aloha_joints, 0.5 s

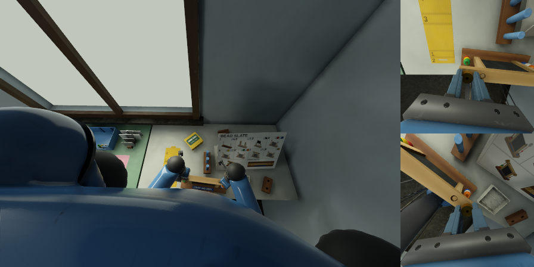R joints -36 -19 124 0 -105 156, 269 -81 188, 0 0 -100, 86 -51 0, 25. L joints -18 -33 132 0 -99 -156, 229 166 187, 0 0 -100, 9 -100 0, 25. Torso joints 837. Base. Camera 95 19 966, 48 14 -87, 29 -96 0
[-0.322, -0.569, 2.303, 0.001, -1.729, -2.729, 0.27, -0.623, -0.333, 2.162, -0.004, -1.831, 2.729, 0.27, 0.837, 0.000, 0.000, 0.000]

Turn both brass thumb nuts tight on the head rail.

[-0.323, -0.571, 2.303, 0.002, -1.727, -2.959, 0.43, -0.619, -0.335, 2.164, -0.003, -1.829, 2.956, 0.38, 0.837, 0.000, 0.000, 0.000]
